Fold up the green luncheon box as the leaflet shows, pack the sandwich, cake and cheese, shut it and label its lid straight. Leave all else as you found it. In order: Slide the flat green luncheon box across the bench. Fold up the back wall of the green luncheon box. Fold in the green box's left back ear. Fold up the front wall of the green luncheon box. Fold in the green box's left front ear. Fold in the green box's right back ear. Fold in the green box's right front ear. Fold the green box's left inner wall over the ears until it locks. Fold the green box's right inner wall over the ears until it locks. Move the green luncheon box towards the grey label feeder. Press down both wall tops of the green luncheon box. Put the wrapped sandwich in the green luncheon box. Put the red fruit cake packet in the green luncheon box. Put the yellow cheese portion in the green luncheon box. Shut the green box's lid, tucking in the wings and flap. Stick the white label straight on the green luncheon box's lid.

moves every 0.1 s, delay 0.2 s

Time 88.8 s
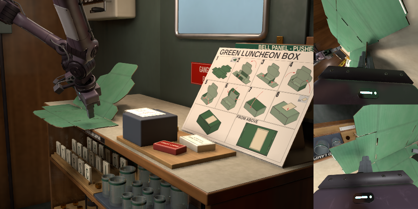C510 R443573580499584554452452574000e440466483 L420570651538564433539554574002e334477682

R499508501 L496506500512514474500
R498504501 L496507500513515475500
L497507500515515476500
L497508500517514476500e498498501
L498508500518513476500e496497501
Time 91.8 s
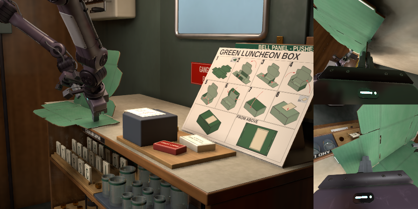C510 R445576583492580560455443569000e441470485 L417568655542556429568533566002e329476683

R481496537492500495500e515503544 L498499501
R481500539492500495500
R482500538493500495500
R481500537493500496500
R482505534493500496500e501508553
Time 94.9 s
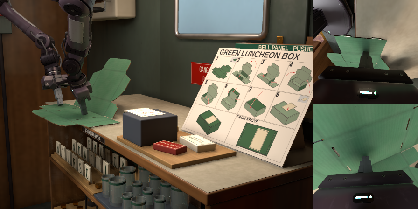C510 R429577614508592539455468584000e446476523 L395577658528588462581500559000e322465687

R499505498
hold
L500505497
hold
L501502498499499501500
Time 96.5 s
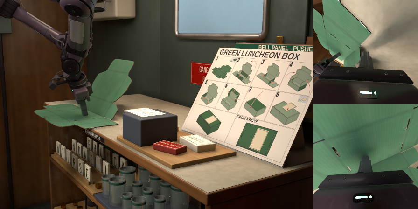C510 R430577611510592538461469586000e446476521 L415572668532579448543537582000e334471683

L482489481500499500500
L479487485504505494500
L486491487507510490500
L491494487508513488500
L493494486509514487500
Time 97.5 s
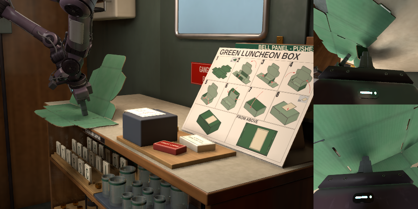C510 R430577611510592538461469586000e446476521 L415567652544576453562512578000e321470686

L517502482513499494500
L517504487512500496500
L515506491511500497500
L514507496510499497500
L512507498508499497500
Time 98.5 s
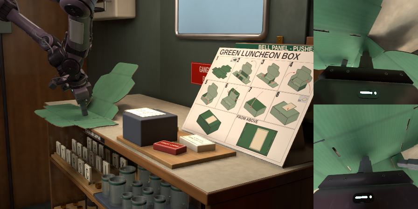C510 R430577611510592538461468586000e446476521 L427569639557580479563475574000e330474684

L470493534485503508515
L472497525498508499500
L470500512511513490527e474490502
L469501503518516486500e472489501
L472500501520516484524e472491499
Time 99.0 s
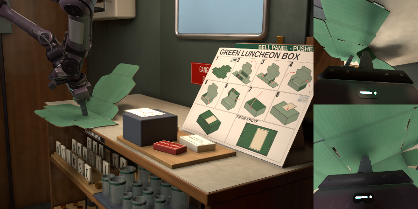C510 R430577611510592538461469586000e446476521 L413565652547577456567501574000e316468687

L474502499520516484500
L475504497519516484505
L477505495519515484500
L477507493520515484500
L478509491520516485500
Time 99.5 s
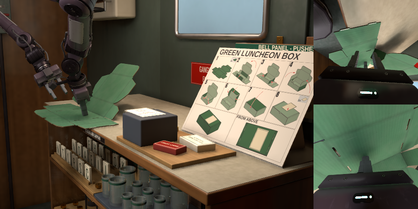C510 R430577611510592538461469586000e446476521 L396566654558575468580456541041e300464686

L479510489520516485500
L479511488519516484500
L479512487519516484500
L480512487520516484500
L480511486520516484500
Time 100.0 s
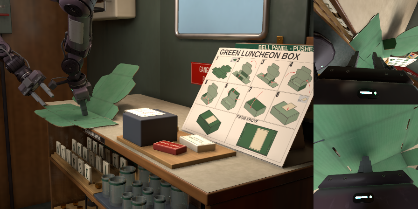C510 R430577611510592538461469586000e446476521 L384571649571566475568427496041e292465683

L480511487519515484500e499518495
L481510487518514485500
L487506491511509490500
L497501496504503496500
hold
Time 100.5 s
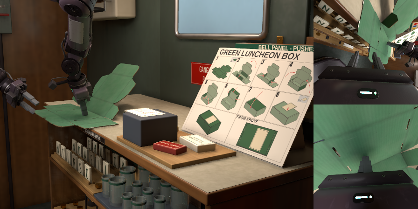C510 R430577611510592538461469586000e446476521 L373578642581553475537421452041e292473681

hold
hold
hold
L500500500
L501500500
hold
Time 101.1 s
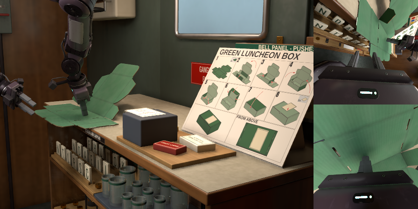C510 R430577611510592538461469586000e446476521 L372578641582551475533421448041e292474681

hold
hold
L509500492
L518500484
L522501481
L521500482500500500460
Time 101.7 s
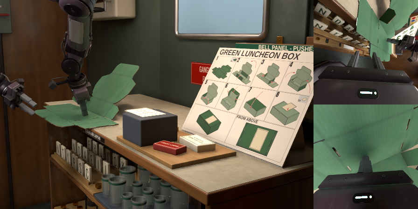C510 R430577611510592538461469586000e446476521 L372579641582551475533421448041e293475681

L516495487
L509490491
L506489493
L506490492
L505493494
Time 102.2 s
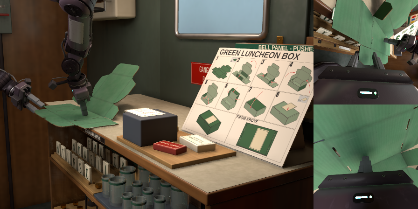C510 R430577611510592538461469586000e446476521 L383577633582551475533421448041e298479681

L503497497499500502500
L503497500493500511500
L505496502486500521500
L506496503483500525500
L506497504481499524500
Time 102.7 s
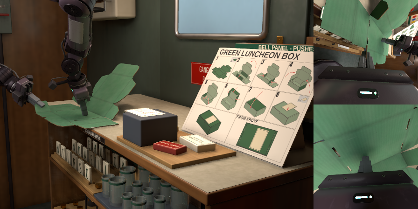C510 R431577611510592538461469586000e446476521 L385574631581553474536421450003e297475682

L505498504479496522500
L505500503477494521500e517497505
L504501503477492520500
L504502503477490520500
L504503503478489520500
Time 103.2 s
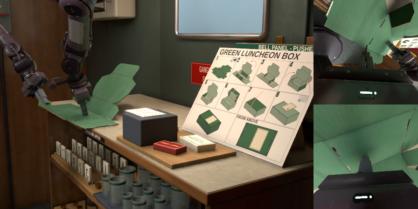C510 R431577611510592538461469586000e446476521 L387572633555568452568430478002e301469685

L503503503479488520500
L503503502480486520500
L502504502481485520500
L502504502482484521500
L502504501483484522500
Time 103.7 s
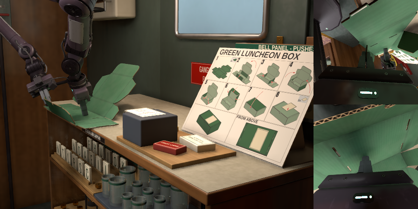C510 R431577611510592538461469586000e446476521 L389572635542560432590462522002e307472685

L502503501485485523500
L503503501486485524500
L503503501487486525500
L503504501487487526500e513505499
L503504501488487527500
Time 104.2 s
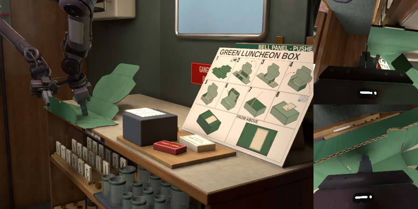C510 R431577611510592538461469586000e446476521 L390572636539554426587505550002e309476684

L503504501490487528500
L503504501491488528500
L503503500492489527500
L502503500496493517500
L501503499500498504500
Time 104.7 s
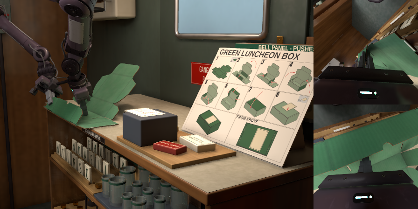C510 R431577611510592538461468586000e446476521 L391572637530554421559555559002e316479684

L499502499504502490500
L497502498507506480500
L497502498509508475500
L497502498510509475500
L497502498511510475500
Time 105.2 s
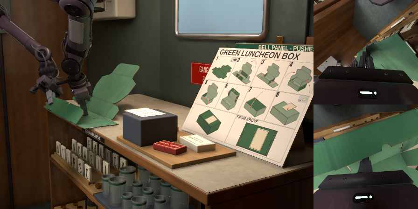C510 R431577611510592538461469586000e446476521 L392572637529554421556557560002e316479683

L497502498512511475500
L497502498513511476500e496494502
L498502498514512477500
L498502498515513478500
L498502498515513480524
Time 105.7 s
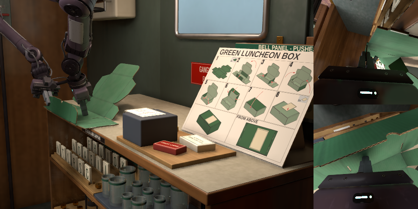C510 R431577611510592538461469586000e446476521 L390572636538554425583517554002e310476684

L498502498514508482500
L496501499512502485500
L492494506507500491500
L488486515
L486483519
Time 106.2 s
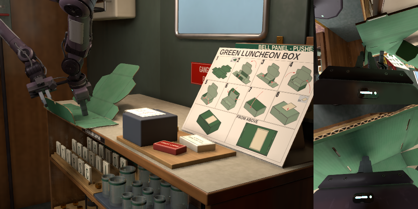C510 R431577611510592538461469586000e446476521 L389572636545557431589472535012e305473684

L486484517
L492490510
L498496503
L500500499
hold
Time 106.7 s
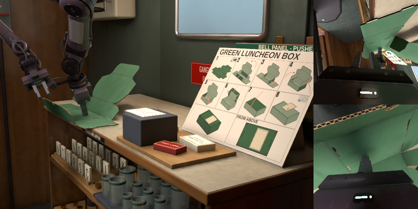C510 R431577611510592538461469586000e446476521 L382565644548557433588466534026e296466684

hold
hold
L499500499
hold
L499500499
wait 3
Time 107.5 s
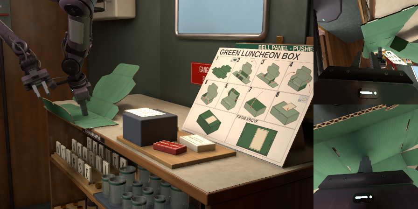C510 R431577611510592538461469586000e446476521 L382565644548557433588466534026e296466684

L496503498504490507474
L491507497509479514500
L487508497511475516500
L487507497511475517500
L489508496511475517500
L492510493511477516500
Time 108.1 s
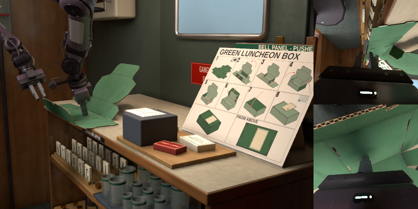C510 R431577611510592538461469586000e446476521 L379568643552571452582476552011e290463683

L504514480507485511500
L517515471504493505500e536524506
L522505487
L521492510501499500500
L521488516
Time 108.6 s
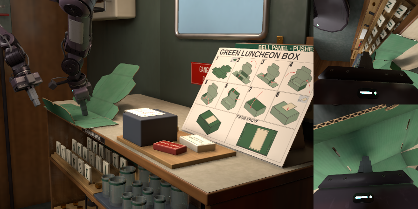C510 R431577611510592538461469586000e446476521 L379574635544588481565484575000e297469684

L523489510
L526489502
L527490493500500500500
L523492486498500503500
L519495482496500505500
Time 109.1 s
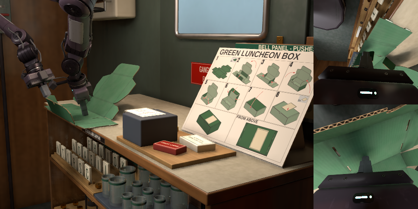C510 R431577611510592538461469586000e446476521 L391569640544588482564484575000e304470685

L514498479494500507500e531505500
L510500478493500509500
L504503478493500510500
L500505479494500509500
L497505482495500508500
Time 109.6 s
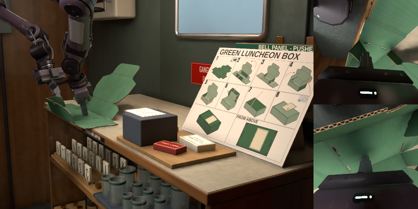C510 R431577611510592538461468586000e446476521 L401567630535590474565497576000e319473685

L496504486496500507500
L497502492497500504500
L500501498499502501500
L510502502502508497500
L521503505504515494500
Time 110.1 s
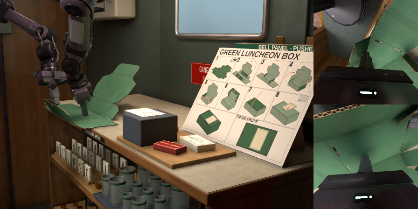C510 R431577611510592538461468586000e446476521 L400570622522591466564513576000e327476683

L527503507505519493500
R498504498498499499500 L525503507505516493500
R496499504491491495500 L517503504501497498500
R494493508484481491500e498487546 L509501501496478503500e499505499
R497488506485477490500e498481541 L504500500494470504500e495507499
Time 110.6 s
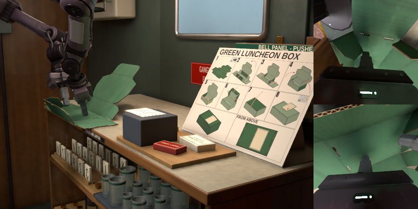C510 R431577611511592537460469586000e446476522 L411571625522591466582501557000e336476682

R504486495489477491500 L503500501494469504500e493507499
R514490476498480497500 L504500500494468505500
R522494460506484504500 L504501498494468506500
R526496452511486507500 L506501497494469505500
R525496452511487507500e500486431 L506501498494469505500
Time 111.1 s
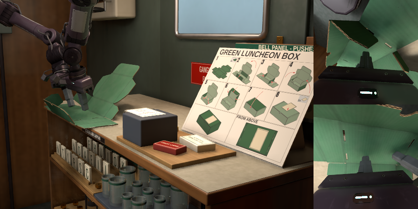C510 R432572610513596523427493568000e447468531 L414572627532590471542514590000e333480681

R524496455511487506500e494486442 L504501501494469505500
R525496461511486506500e490492451 L503501503494469505500
R532499475511485507500e493498474 L504502502494469505500
R539501491511484507500 L508503499494470505500
R543502507511485507500 L518507491495477504500
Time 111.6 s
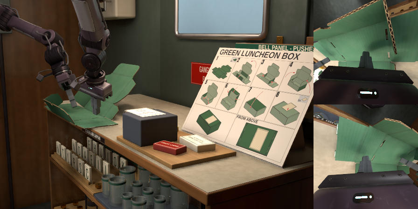C510 R447570585492590543415472544000e446461495 L418573626537591481483526595000e332485679

R540503519509487506500 L526510484497486502500
R525506526507491505500 L518512488499493501500
R511508528505494503500 L505511496e509503494
R502507521503496502500
R500504514502498501500 L497507501
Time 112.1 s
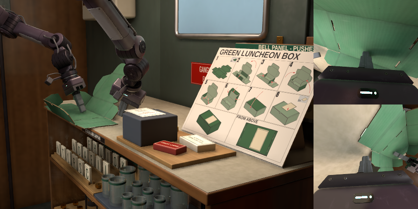C510 R467572588471580553411457517000e448466507 L427577622537592488449531581000e340493672

R500503507501499500500
R500501502
hold
hold
hold
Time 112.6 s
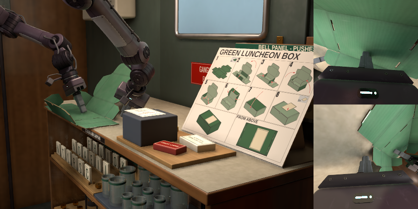C510 R468575596465576555412453509000e447471515 L427577622537592488449531580000e341492672

hold
L497507500
hold
R500500501
hold
R499499500
hold
R494495497
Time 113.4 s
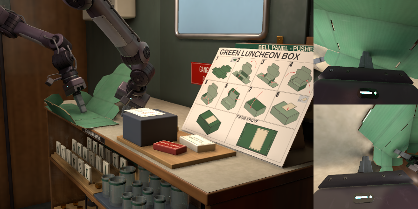C510 R468575597465576555412453509000e447471516 L427577622537592488449531580000e341492672

R485487494500501500500
R481485493502498497500
R482489496505492492500e501487486
R483493499506489489500
R484493502507488487500
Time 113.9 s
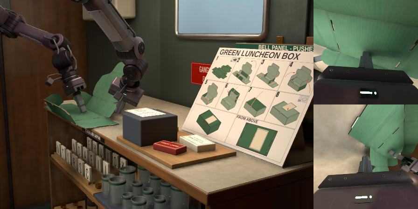C510 R463570594467576556410457506000e448467508 L427577622537592488449531580000e341492672

R483493504508486484500
R479492509510484480500e498499488
R478492515509487479500
R479493521506494483500
R483496524503498486500
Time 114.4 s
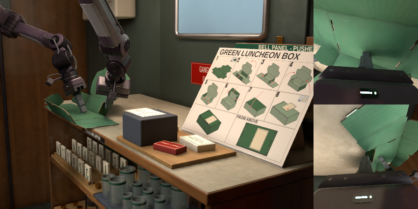C510 R453567597476576560403488477000e448463502 L427577622537592488448531580000e341492672

R488501524500500486500
R493505522499501487500
R497507519498501488500
R500508516498501489500
R503508513498501491500
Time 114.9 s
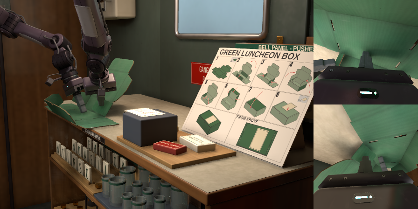C510 R446567609495578562405515474000e448464506 L427577622537592488448531580000e341492672

R503506508499501494500
R501503503500500497500
R501497490501499506500e500496492
R503488471502499518500e499488473
R509486457501499524500e497487465
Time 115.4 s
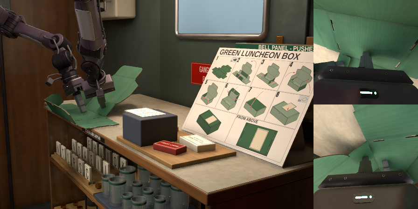C510 R447570613504580560407525474000e448467513 L427577622537592488449531580000e341492672

R516491453499499522500e496491472
R511499454497500511500e494493473
R494505455494501496500e490497466
R479509454491501487500e487499463
R474509454491501483500e484500463
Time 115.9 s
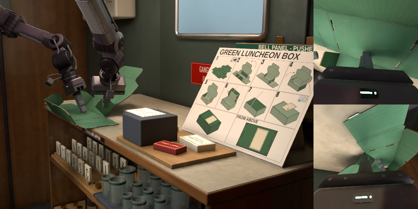C510 R452566593480578560404496474000e447461497 L427577622537592488448531580000e341492672

R471508458493500486500e482503465
R465506464495500491500e480507468
R460506471e481507473
R456507479499500499500
R458510496e495513497
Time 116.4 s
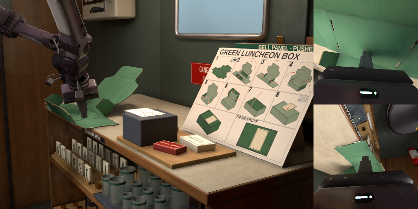C510 R435570568501588548405516474000e437462476 L427577622537592489449531580000e341492672

R466515521
R485510530
R513494521
R527484513
R524484514
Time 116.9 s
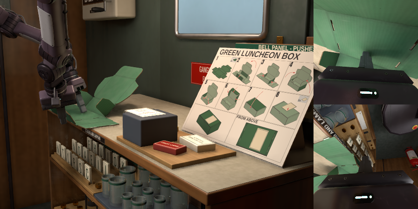C510 R419576571502588548405516474000e437470478 L427577622537592488448531580000e341492672

R516487519
R509488525
R502490527499500501500
R495493526498500504500
R489497523497500507500e511502528
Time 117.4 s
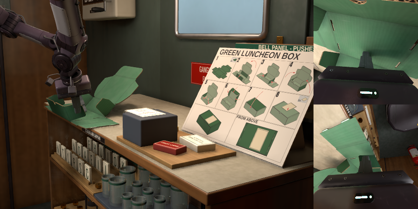C510 R430568583501588548405515474000e440468484 L427577622537592488448531580000e341492672

R485500520495500510500e510503531
R483502516494500510500e508504529
R482504512495500510500e506503525
R482506507495500509500e503506519
R485506503496500508500e502504515
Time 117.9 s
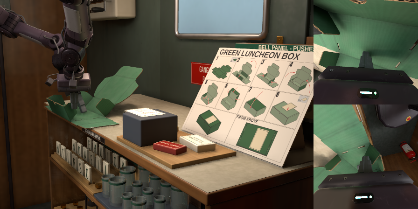C510 R423567594488591540404499473000e446469499 L427577622537592488448531580000e341492671

R490504501497500505500e501503510
R496501500498500502500
R507498494503500496540
R525492483509500486540
R532488472509498482540
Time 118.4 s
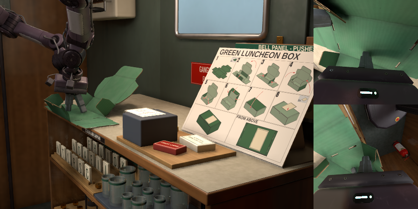C510 R418569595479591535404488474000e446471506 L427577622537592488449531580000e341492672

R528487466504496483540
R522485474496491487540
R516480491486485491540e511480521
R508480508479485493540e521481555
R499488520477491492540e520488577
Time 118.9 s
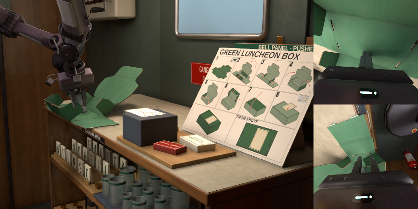C510 R432563582500591541407515467023e442465487 L427577622537592489448531580000e341492672

R493495521481496492540e511494576
R492497517486499494540
R495498509492500497529
R498499503
hold
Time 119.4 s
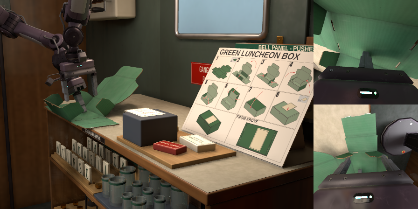C510 R431557590509599508415511448103e449459519 L427577622537592488449531580000e341492671

hold
hold
hold
R514500509497500504500
R528500518494500509500
R532504520493500511500
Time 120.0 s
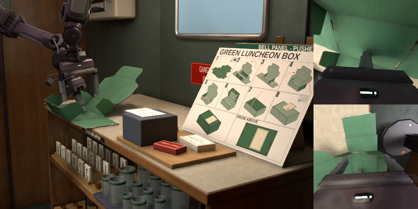C510 R431557590509599506415511448110e449459523 L427577622537592488449531580000e341492671

R528508517494500510500
R516510510495500509500
R503508503495500508500e494500524
R491503495498500503500e499494509
R484498491501500498500e503494493
